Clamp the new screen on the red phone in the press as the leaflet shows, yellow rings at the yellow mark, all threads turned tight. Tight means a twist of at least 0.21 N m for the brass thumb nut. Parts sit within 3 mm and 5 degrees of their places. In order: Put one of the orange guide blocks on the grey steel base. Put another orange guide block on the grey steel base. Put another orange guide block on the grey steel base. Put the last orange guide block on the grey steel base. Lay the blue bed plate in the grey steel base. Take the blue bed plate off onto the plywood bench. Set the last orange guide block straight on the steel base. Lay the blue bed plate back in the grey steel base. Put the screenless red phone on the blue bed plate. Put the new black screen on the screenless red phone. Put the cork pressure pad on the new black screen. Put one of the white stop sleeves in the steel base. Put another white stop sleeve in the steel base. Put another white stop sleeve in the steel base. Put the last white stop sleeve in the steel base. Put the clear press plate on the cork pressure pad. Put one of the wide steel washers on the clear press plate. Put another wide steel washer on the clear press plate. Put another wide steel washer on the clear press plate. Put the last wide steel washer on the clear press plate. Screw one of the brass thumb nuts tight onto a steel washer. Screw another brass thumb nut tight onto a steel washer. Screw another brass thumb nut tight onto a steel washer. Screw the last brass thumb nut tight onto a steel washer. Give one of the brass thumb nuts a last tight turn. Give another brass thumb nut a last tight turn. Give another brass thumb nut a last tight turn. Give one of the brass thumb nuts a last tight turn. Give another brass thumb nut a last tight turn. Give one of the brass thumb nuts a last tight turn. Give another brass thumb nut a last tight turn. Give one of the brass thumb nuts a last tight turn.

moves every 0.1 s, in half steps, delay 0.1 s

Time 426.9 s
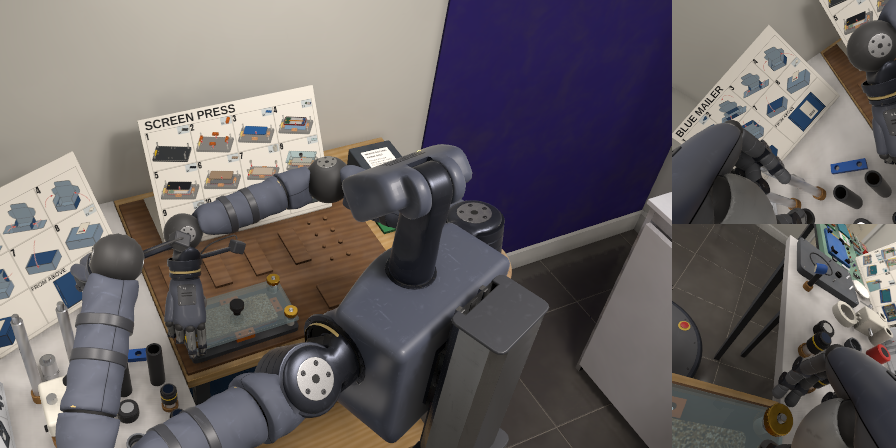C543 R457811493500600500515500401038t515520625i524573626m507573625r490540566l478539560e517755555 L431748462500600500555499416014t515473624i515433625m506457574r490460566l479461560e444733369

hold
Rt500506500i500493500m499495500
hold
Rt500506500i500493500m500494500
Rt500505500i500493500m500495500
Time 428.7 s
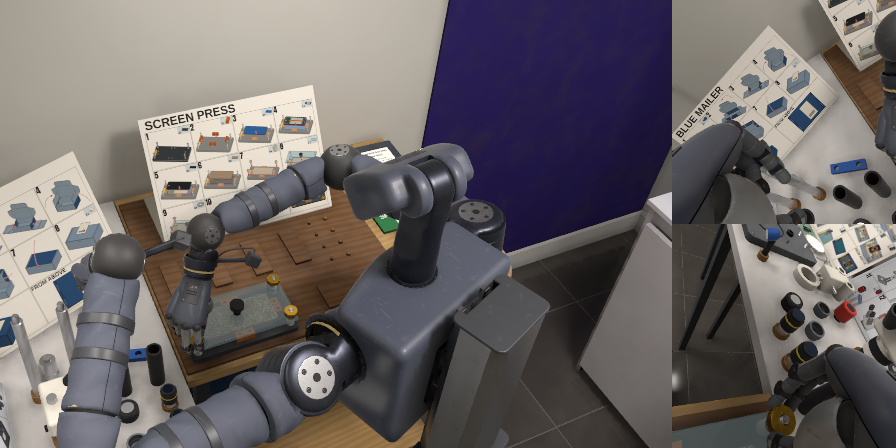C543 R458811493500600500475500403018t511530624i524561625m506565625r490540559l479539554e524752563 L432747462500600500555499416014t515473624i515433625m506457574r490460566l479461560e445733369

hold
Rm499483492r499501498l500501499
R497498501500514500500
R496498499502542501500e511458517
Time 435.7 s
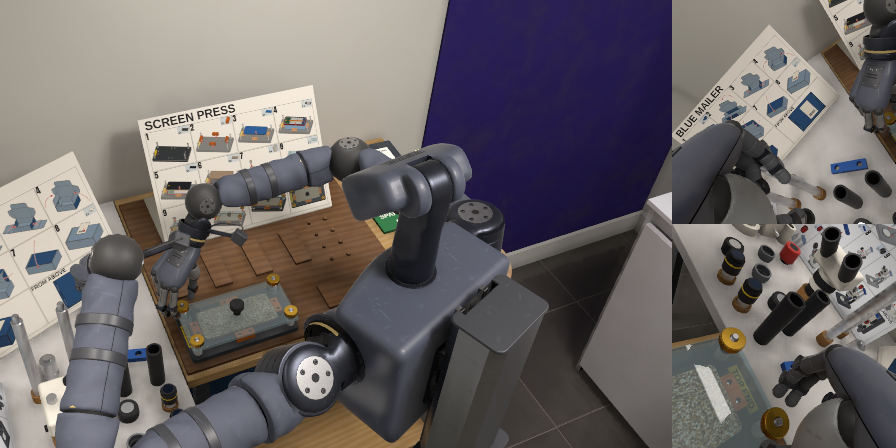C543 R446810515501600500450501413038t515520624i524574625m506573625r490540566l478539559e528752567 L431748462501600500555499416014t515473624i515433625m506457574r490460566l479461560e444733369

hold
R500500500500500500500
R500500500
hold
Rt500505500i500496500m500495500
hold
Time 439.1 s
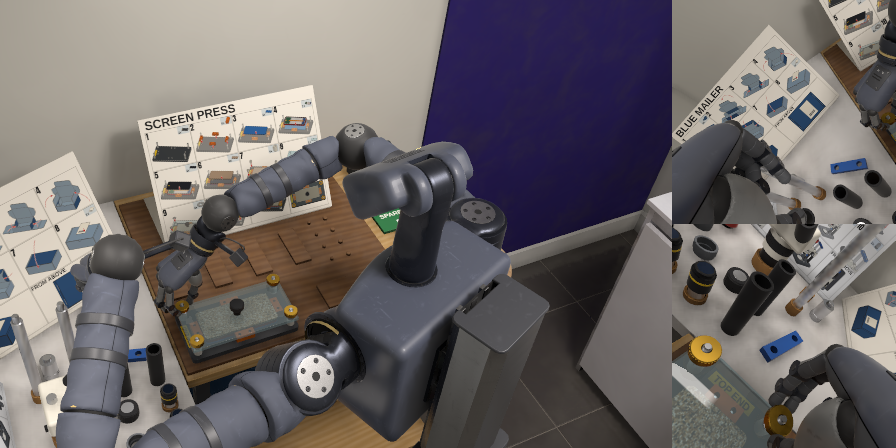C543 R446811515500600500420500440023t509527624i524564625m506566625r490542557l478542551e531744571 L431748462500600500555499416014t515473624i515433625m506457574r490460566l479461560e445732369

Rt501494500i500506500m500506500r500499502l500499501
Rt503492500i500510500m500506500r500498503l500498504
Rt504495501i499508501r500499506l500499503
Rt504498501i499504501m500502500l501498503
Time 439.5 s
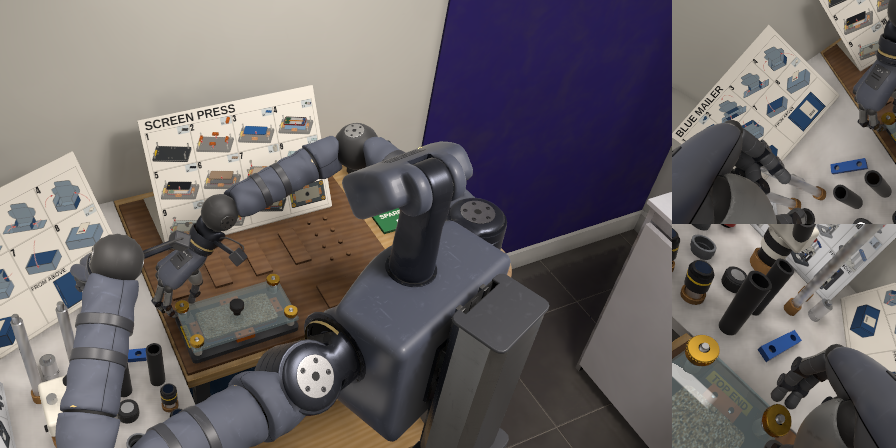C543 R446811515500600500420500440038t512520624i524573625m506572625r490540560l478540554e531744571 L431748462501600500555499416014t515473624i515433625m506457574r490460566l479461560e445732369

Rt503500500r500500503l501499504
Rr500500502
R500498500r500500502
R500492500r500500502l500500502
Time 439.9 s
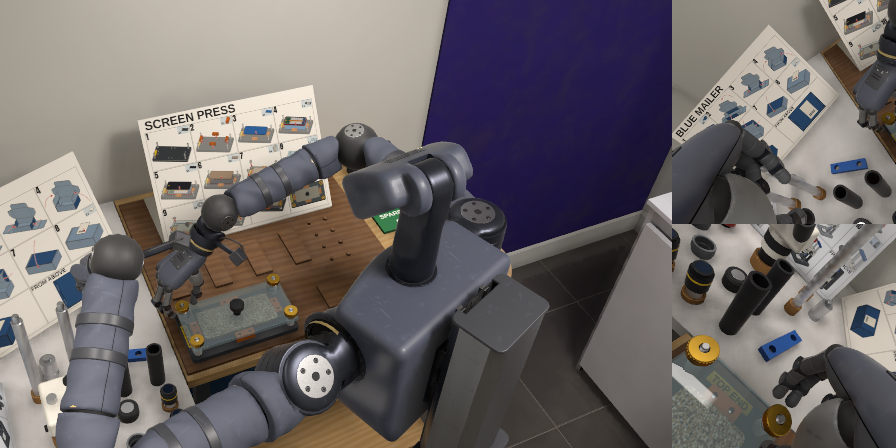C543 R446811515500600500420500440038t515520624i523573626m506573625r490540564l479539558e531744571 L431748462501600500555499416014t515473624i515433625m506457574r490460566l479461560e445732369

R502478501500498500500r500500502
R510464499500490500500
R526452501500474500500
R548454501500460500500
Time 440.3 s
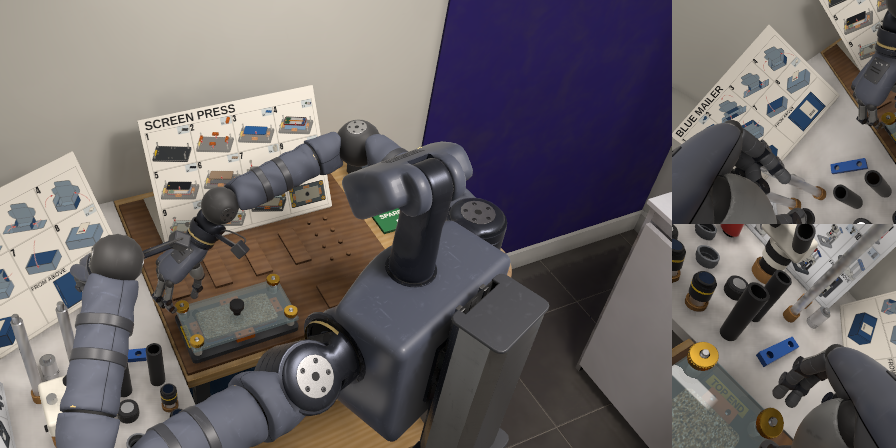C543 R449804515500600500426500433038t515520624i523573626m506573625r490540566l479539559e533742572 L431748462501600500555499416014t515473624i515433625m506457574r490460566l479461560e445732369

R575470502500450500500
R597492502498444499500e551516532
R604506502499442497500e550518529
R603512501501442498500e547520524
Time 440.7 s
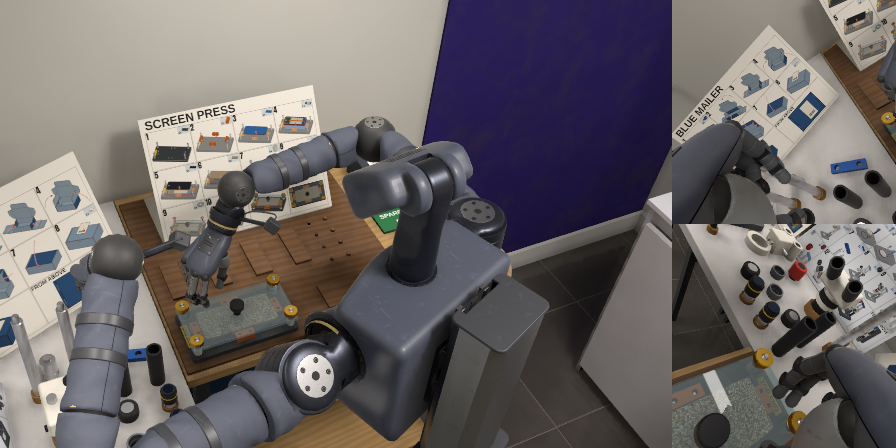C543 R467800515499600500457500410038t515520624i523573626m506573625r490540566l479539559e543745578 L431748462500600500555499416014t515473624i515433625m506457574r490460566l479461560e445732369

R603516501499442497500e546524521
R603516501499442497500e539516517
R604520502499442497500
R597522502499446497500
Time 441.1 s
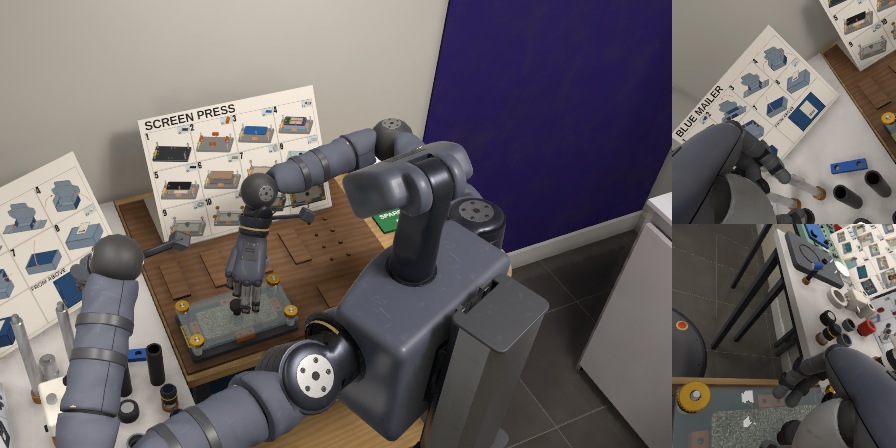C543 R489804516499600500498500400038t515520624i523573626m506573625r490540566l479539559e552749582 L431748462501600500555499416014t515473624i515433625m506457574r490460566l479461560e445732369

R578526502499452497500
R558530500499462497500
R533528501501474498500
R516522501501484498500
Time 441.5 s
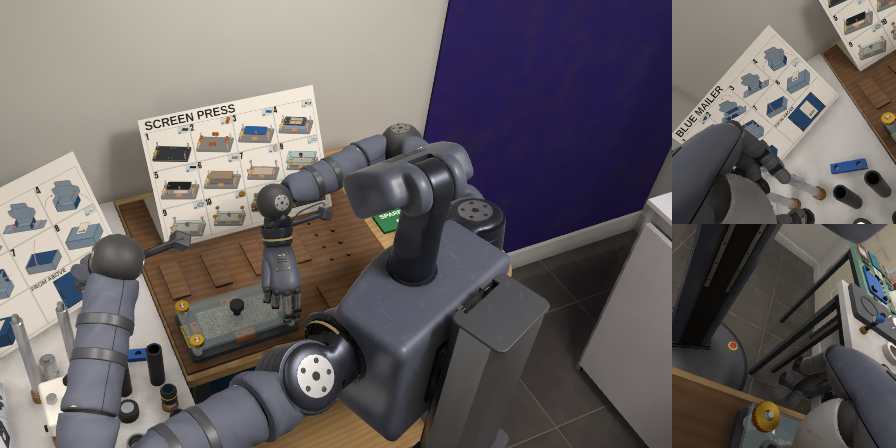C543 R502809516500600500526500404038t515520624i523573626m506573625r490540566l479539559e556752583 L431748462501600500555499416014t515473624i515433625m506457574r490460566l479461560e445732369

R506512499
hold
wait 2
Rt500505500i500494500m500495500
hold
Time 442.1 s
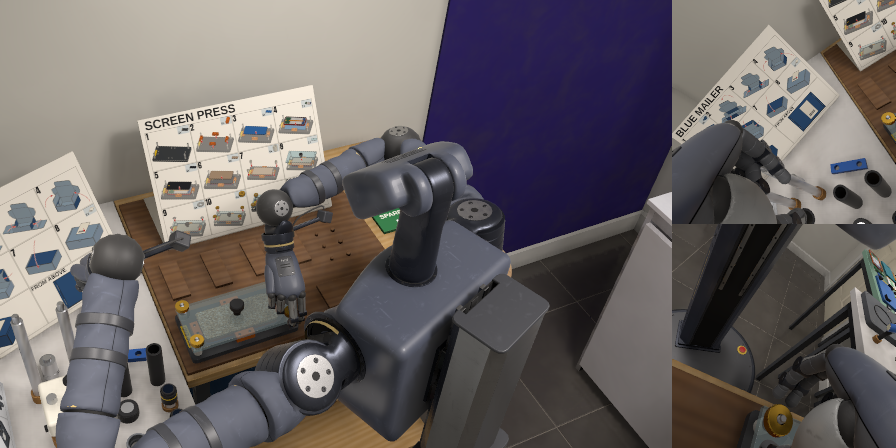C543 R502811516500600500529500404038t515520624i523573626m506573625r490540566l479539559e555753583 L431748462500600500555499416014t515473624i515433625m506457574r490460566l479461560e445732369

Ri500494500m500495500
Rt500504500i500494500m500495500
Rt500503500i500494500m500495500
Rt500503500i500494500m500495500
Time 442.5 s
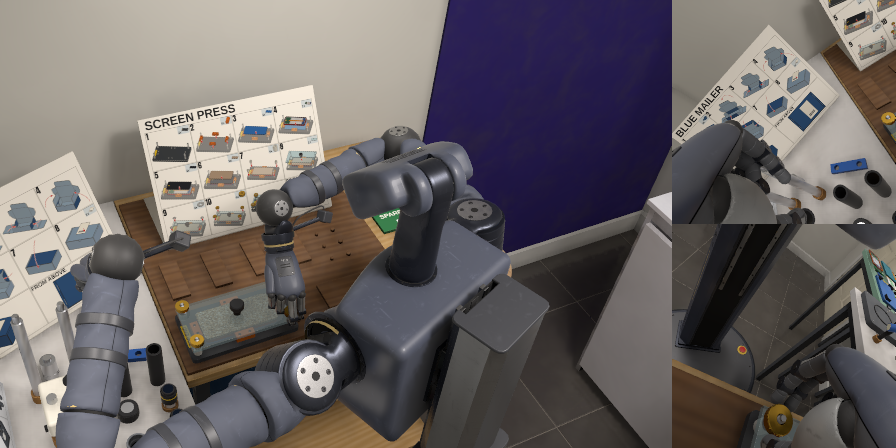C543 R502811516500600500529500404025t515526624i523565626m506566625r490540566l479539559e555753583 L431748462500600500555499416014t515473624i515433625m506457574r490460566l479461560e445732369

Rt500504500i500498499m500499499
Rt501509498i499494498m500495498
Rt502522493i498488495m500490495r500500497l500501498
Rt503532487i497482493m499484493l501500497
R500500500499508502500r500500497l501501497
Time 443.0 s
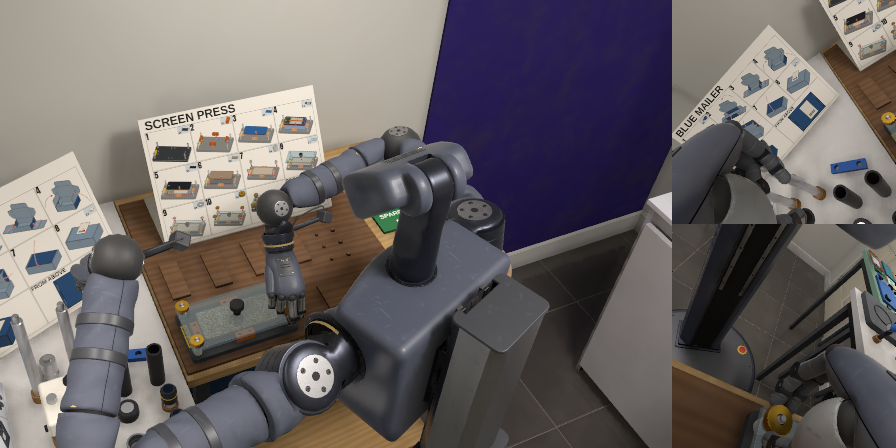C543 R502811516500600501529500404020t515528624i524563625m506564625r490540564l479539558e555753583 L431748462501600500555499416014t515473624i515433625m506457574r490460566l479461560e445732369

R500500500499530502500t504531487i497482493m499484493r500500497l501501497e529496510
R498500499499550502500r500500497
R498500499499556502500i498482494l500500498
R496500499499548502500i498484494m500483492r500500497l500500498
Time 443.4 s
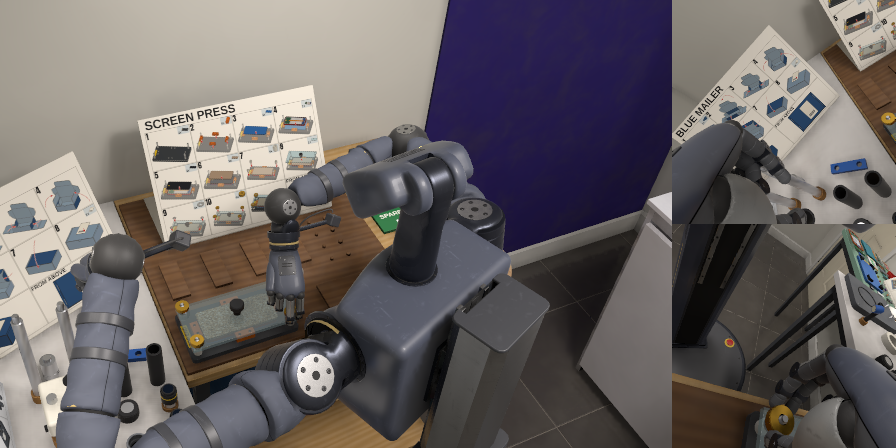C543 R503811516500600500505500400018t513529624i523560625m505564625r490540561l479540555e563753585 L432747462500600500554499416014t515473624i515433625m506457574r490460566l479461560e445732369

R493500500498528499500e522494507
Rt509531487i496487495m500482492r500501497l500501498
hold
hold
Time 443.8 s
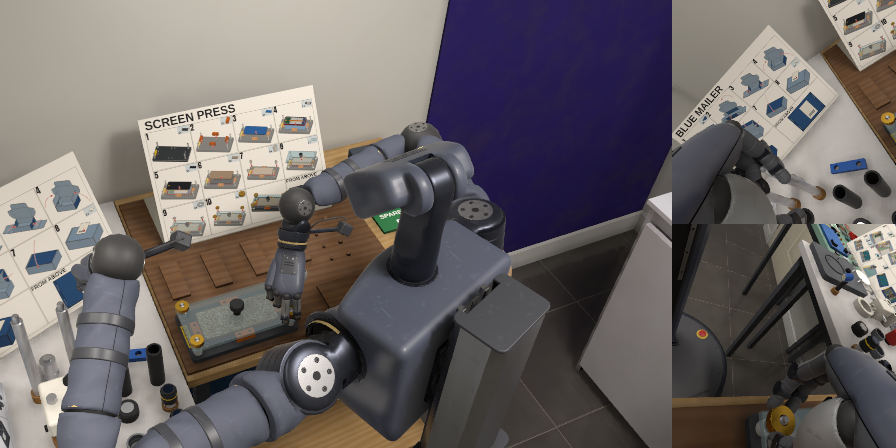C543 R503811516501600499488499401018t511529624i525559625m506565625r490541558l479541553e566752586 L432748462500600500555499416014t515473624i515433625m506457574r490460566l479461560e445732369

R494500501502540501500t510531487r499501499l500501499
R494500501502576501500
R497498501499562502500t511531487i497484493r499501499l500501499
R497498501499528502500e515492503
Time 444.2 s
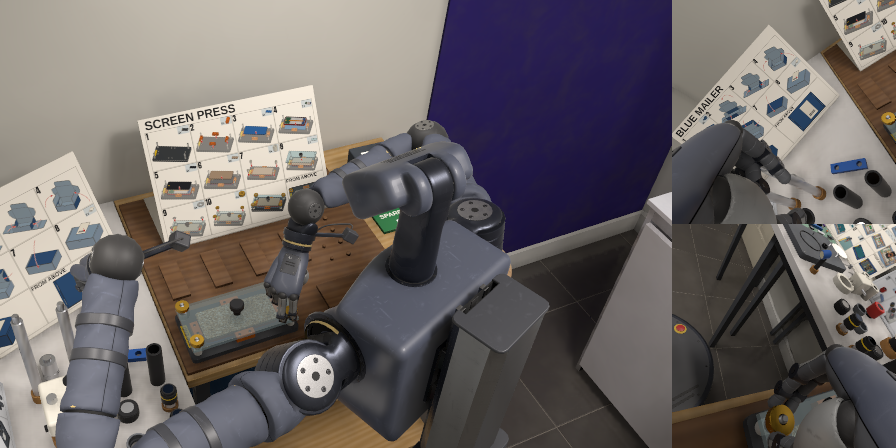C543 R503811516500600500457500410018t509530623i524560625m507565625r490541557l478542551e572751587 L431748462500600500555499416014t515473624i515433625m506457574r490460566l479461560e445732369

Rt515531487i497484494r500502499
hold
R500500500500500500500t516531487
hold
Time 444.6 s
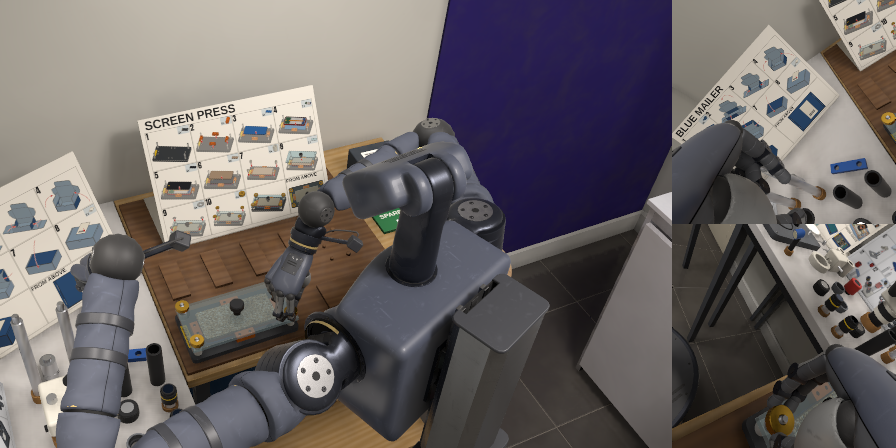C543 R503811515500600499452499412017t509530623i525559625m507565625r490543556l478542551e573750587 L431748462501600500555499416014t515473624i515433625m506457574r490460566l479461560e445732369

Rt517532487m498482492
hold
Rt516531487
Rt509515496i498493498m501492497
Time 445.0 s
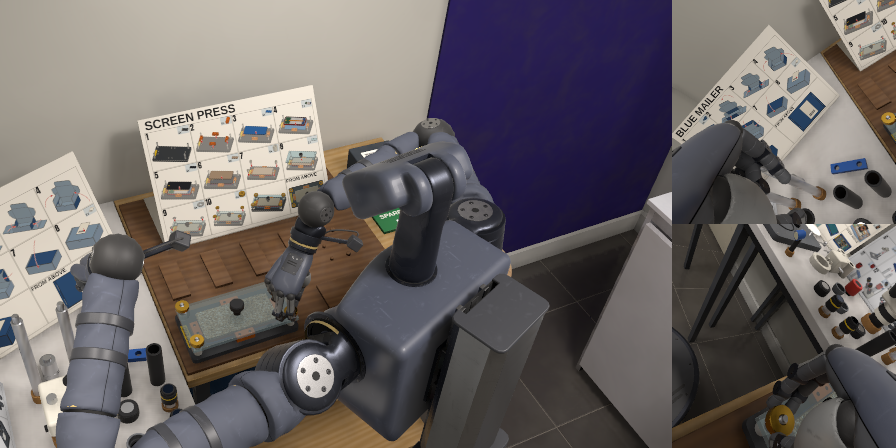C543 R503811515500600499453499412017t509530623i525559625m504564625r490543556l478542551e573750587 L431748462500600500555499416014t515473624i515433625m506457574r490460566l479461560e445732369

R497500501500504500500t499500500i500501500m502500500
R496498502t499499500i500502500m501502500
Rt500498500i500503500m500503500
Rt501497500i500503500m500504500
